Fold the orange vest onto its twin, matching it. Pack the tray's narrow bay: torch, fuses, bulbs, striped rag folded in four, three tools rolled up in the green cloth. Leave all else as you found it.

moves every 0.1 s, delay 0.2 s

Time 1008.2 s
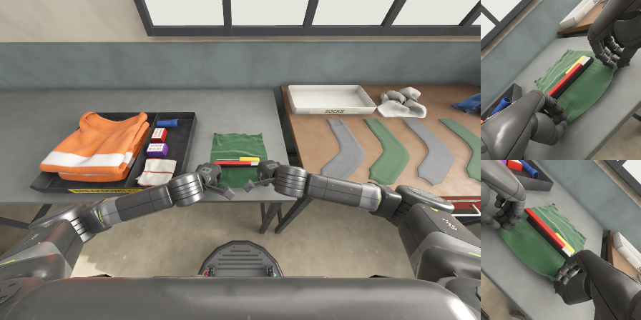C555 R522637321499600500479500598000t516542622i521556625m504555624r488552622l473554609e605596281 L477637320501600507479507402007t515462622i521440625m504439625r487439622l472436609e396604273 E500552

Lt499513502
hold
hold
L499504498
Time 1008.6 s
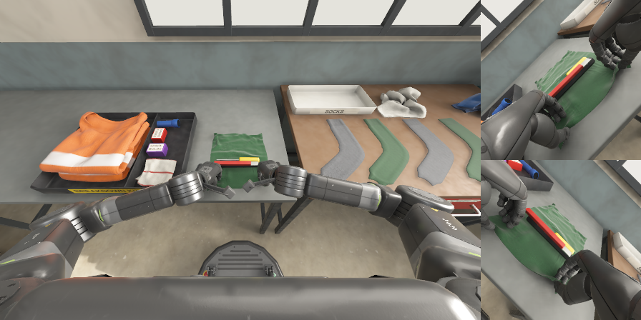C555 R522637321499600500479500598000t516542622i521556625m504555624r488552622l473554609e605597281 L478637320501600507479507402018t515471625i521437626m504438625r487437622l472435609e396604273 E500552

Lt500508502
L499504498499500500500t500507502
L499504499498500500500t500505501
L499504499497500501500
L500504500496500501500t500504500
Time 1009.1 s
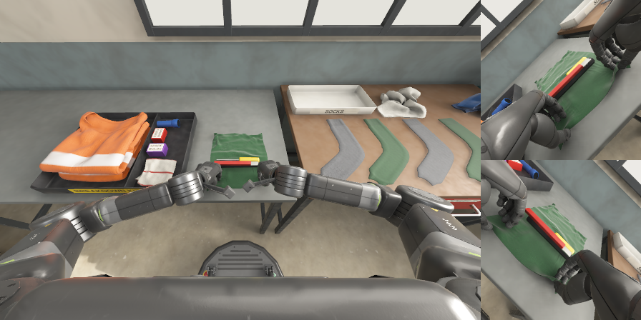C555 R522637321499600500479500598000t516542622i521556625m504555624r488552622l473554609e605597281 L478637320502600506479506402020t514473626i521437625m504438625r487437622l472435609e396603273 E500552

L500503500497500501500t500503500
L500503499t500502500
Lt500501500
Lt501500501
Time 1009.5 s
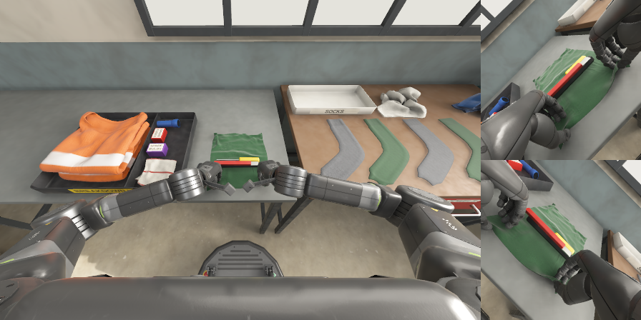C555 R522637321499600500479500598000t516542622i521556625m504555624r488552622l473554609e605597281 L478637320501600502479502402020t515473625i521437625m504438625r487437622l472435609e397603274 E500552

L499503499
Lt501500500
Lt501499500
hold
Lt501498500
Lt501496499i500502500m500502500r500502500l501501501
L500503500t500492499i500505500m500505500r500506500l501504501
Li500505500m500505500l500505500
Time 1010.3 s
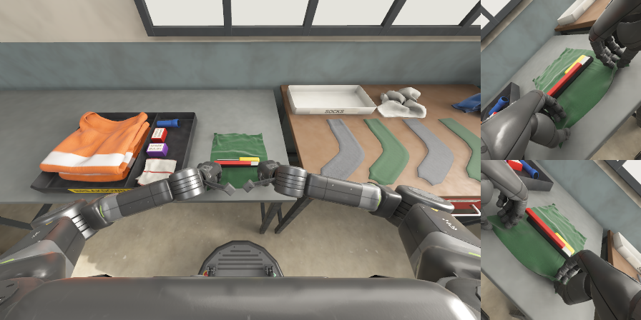C555 R522637322500600500479500598000t516542622i521556625m504555624r488552622l473554609e605597281 L477637320501600502479502402019t515471625i521437625m504438625r487438622l472435609e397603274 E500552

Li500506500m500505500r500506500l500506500
Lt500494500i500506500m500505500r500506500l500506500
Lt500494500i500506500m500505500r500506500l500505500
L499502500t500494500i500507500m500506500r500506500l500506500
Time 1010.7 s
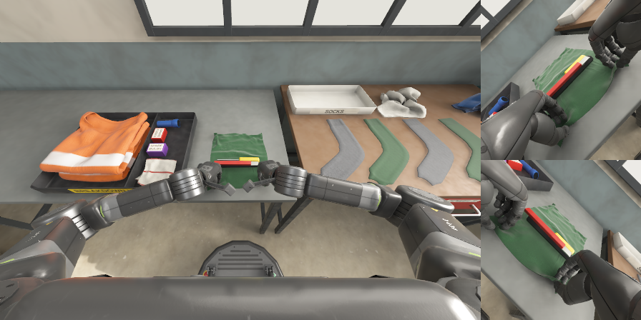C555 R522637322499600500479500598000t516542622i521556625m504555624r488552622l473554609e605597281 L478637320501600502479502402008t515466625i521443626m504443626r487444622l472440609e397603274 E500552

Lt500493499i500507498m500506499r500505499l500506500
Lt500492499m500506499l500506500
Lt501490498m500502499
Lt503473489i498513494m501506496r500501500
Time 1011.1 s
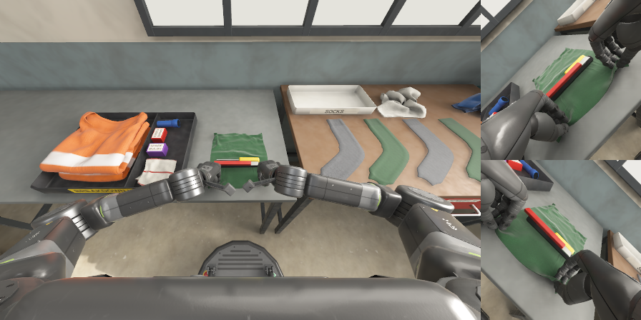C555 R522637322499600500479500598000t516542622i521556625m504555624r488552622l473554609e605597281 L478637320501600502479502402000t515462625i521449626m504450626r487451622l472447610e397603274 E500552

Lt506457477i497522489m501511494
Lt508450469i497527485m501513493
L499502500
Lt508452469m499513492
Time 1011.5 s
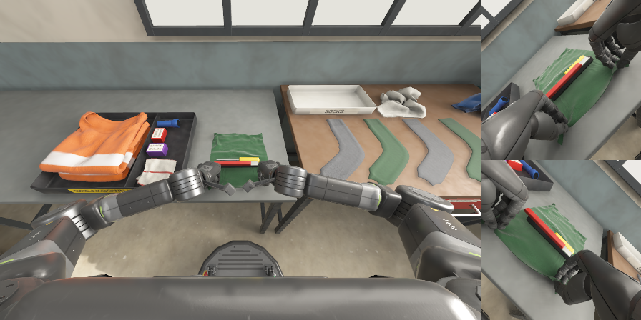C555 R522637321499600500479500598000t516542622i521556625m504555624r488552622l473554609e605597281 L477637320501600502479502402000t514461626i520451625m506451625r487453621l472451610e396603274 E500552

hold
Lt509460473i496522487m501515491
Lt509463475
L500502500t509465476
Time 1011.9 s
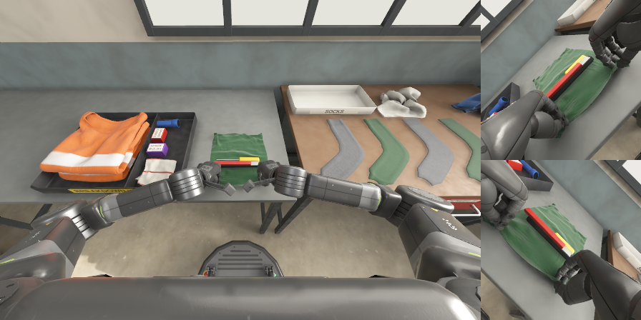C555 R522637321499600500479500598000t516542622i521556625m504555624r488552622l473554609e605597281 L478637320501600502479502402000t512450622i521455624m503450626r487453621l472451610e397603274 E500552

hold
hold
L500503499499500500500
hold
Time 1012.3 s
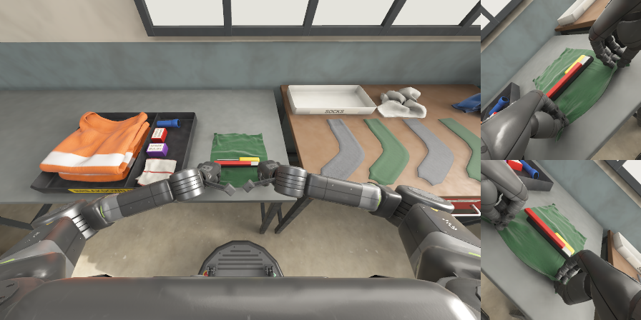C555 R522637321500600500479500598000t516542622i521556625m504555624r488552622l473554609e605597281 L477637320500600502479502402000t513449622i521455624m504451625r487453621l472451610e397603274 E500552

hold
R500499500t502519492i499487495m500495498 L500501500
R500498500t504531483i499479491m500491496 L500500500
R500496501t505536478i498476489m500489495l500499500 L500498500
R500495501t506536477i500474488m501489495r500499500 L500495501
R500494501t506536477r500498500l500498500 L500493501
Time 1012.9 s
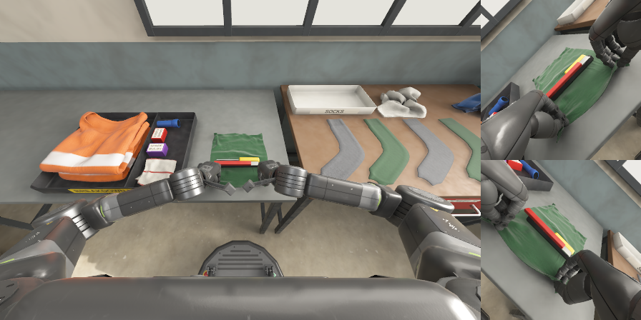C555 R522637321500600500479500598000t516543622i519557625m504555624r488552622l473554609e605596281 L477637320500600502479502402000t513449622i521455624m504450625r487453621l472451610e397603274 E500552

R500493500t505536477i498473487m501489495 L500492501
R499493500l500498500 L500493501
R499494500t505537476i498472486r500499500 L499493501500499500500
R500495501r500498500 L499494501
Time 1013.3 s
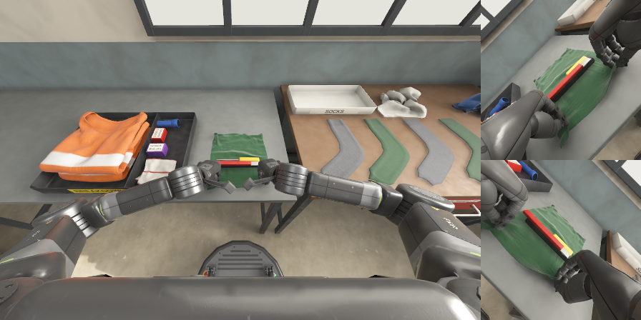C555 R522635322500600500479500598000t517544622i521557626m504553624r488550622l472552609e605596282 L477635320500600501479501402000t513449622i521455624m504450626r487453621l472451610e397603275 E500552

R500496500t505537476m502490495l500499500 L500496500t502507503i500494502m500499500r500496500l500496500
hold
Lt502507502
R500499500 L500499500t502495497i500504499m500504498
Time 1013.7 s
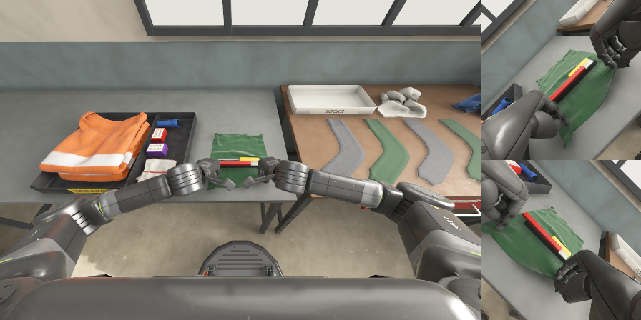C555 R522633322500600500479500598000t517544622i521557626m503552624r488548622l472550609e605595282 L477633321500600501480501402000t513450622i522452625m504449626r487451621l472449609e397602276 E500552

Lt502494497
Lt502497498i500502500m500503499
L500499499t500506501i501497501m500501500
Li501496501m500499500
Lm500499500
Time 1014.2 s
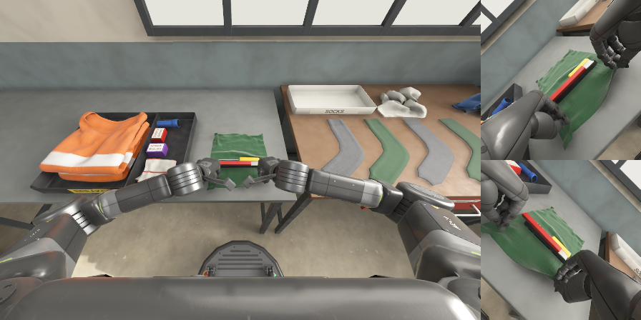C555 R522633322500600500479500598000t517544622i521557626m504552624r488548622l472550609e605595283 L477633321500600501480501402000t513451621i522453625m503449626r487449621l472447610e397602276 E500552

Lt500503500i501496501
Lt500502500
Li502496501m499500500
L499499499t499506501i503492503m499496501r500497501l500497500
L499499497t499518502i503481504m499486502r500486501l499488501
L498499495t499530502i503474504m498476502r500476501l499479501
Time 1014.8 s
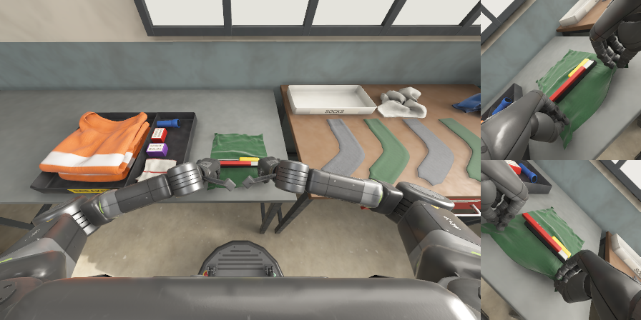C555 R522633322500600500479500598000t517544622i521557626m504552624r488548622l472550609e605595283 L477633321500600501480501402000t512453621i523454624m502449626r487449621l472447610e397602276 E500552

L498499494501501500500t500527501i500474501m500482500r501481500l501478499
L498499495t501516500i501481499m500487499r501491499
L499499495501500500500t502506500i499487498m501493498r500494499l501493499
L499499495t502501501i498496498
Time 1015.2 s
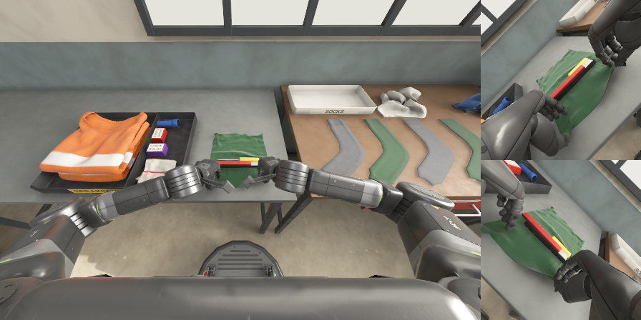C555 R522633322500600500479500598000t517544622i521557626m504552624r488548622l472550609e605595283 L476633319500600502479502402040t511482623i525428629m501427627r488427622l472424610e396602275 E500552

L498499495501500500500i497500499m502499500
L498499496i498502499m502500500
hold
Lt501500500
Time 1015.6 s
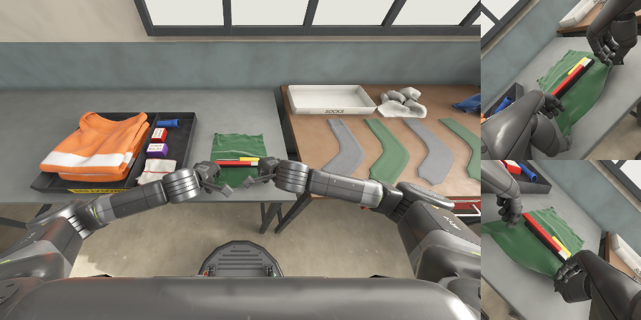C555 R522633322500600500479500598000t517544622i521557626m504552624r488548622l472550609e605595283 L476633317500600503479503402048t513485624i523421626m503421626r487422622l472420609e395602274 E500552

Lm500501500
Lt501499500i499501499m500501499
hold
Lt501499501
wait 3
L500501499
L499504499
L499505500
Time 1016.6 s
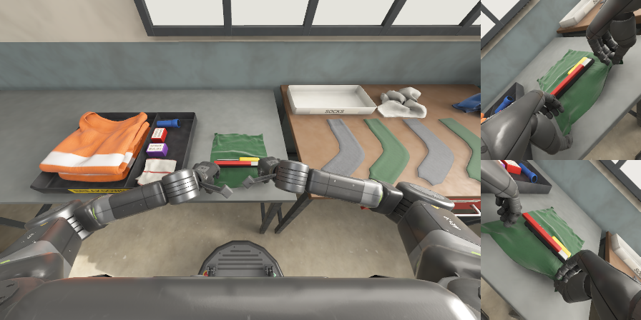C555 R522633322500600500479500598000t517544622i521557626m504552624r488548622l472550609e605595283 L476633317500600503479503402046t515484625i521423625m504423625r487422622l472420609e395602273 E500552

L499505500
L499505500
L499505499
hold
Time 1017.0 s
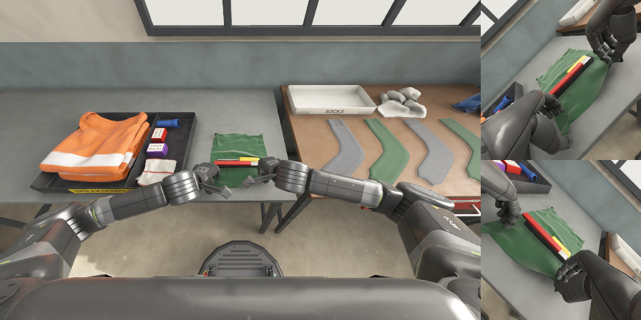C555 R522633322500600500479500598000t517544622i521557626m504552624r488548622l472550609e605595283 L475635317500600503479503402046t515483625i521423625m504423625r487422622l472420609e395603272 E500552

hold
L500499500
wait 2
L500500500
L500502500
L500504499
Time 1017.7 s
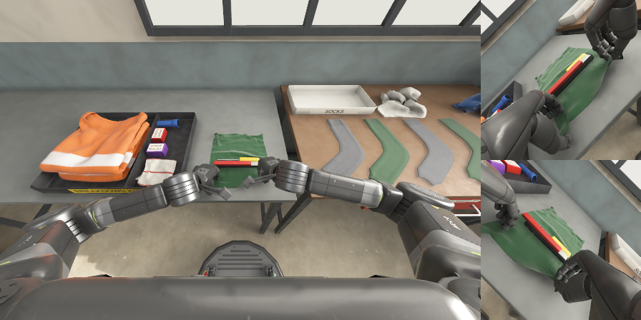C555 R522633322500600500479500598000t517544622i521557626m504552624r488548622l472550609e605595283 L475636317500600503479503402046t515483625i521423625m504423625r487422622l472420609e394603271 E500552

L500505499
L500505500
hold
hold
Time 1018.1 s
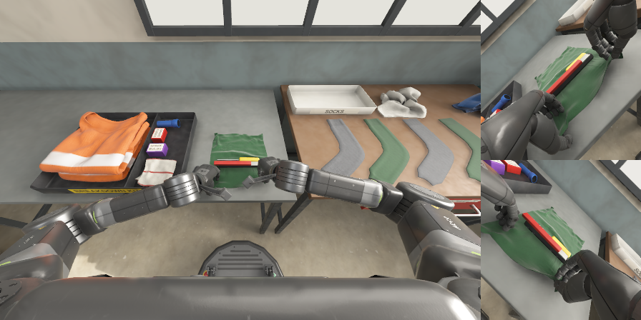C555 R522633322500600500479500598000t517544622i521557626m504552624r488548622l472550609e605595283 L475637317501600503479503402046t515483625i521423625m504423625r487422622l472420609e394603271 E500552

hold
L499504499
hold
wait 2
Lt501495500i500505500m500505500r500506500l500505500
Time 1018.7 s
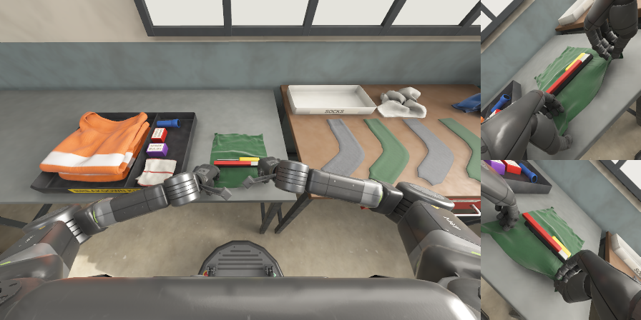C555 R522633322500600500479500598000t517544622i521557626m504552624r488548622l472550609e605595283 L475637317501600503479503402046t514484624i521423625m504423625r487422622l472420609e394603271 E500552

L500503500t501489500i500510500m500511500r500511500l500511500
L500503501t501494499i500502500m500501500r500505500l500505500
Lt502477495i499508498m500503499r500503500l500504500
L500503502t504462486i499517495m500508497r500503500l500503500
L500502502t505458480i499523492m501513496
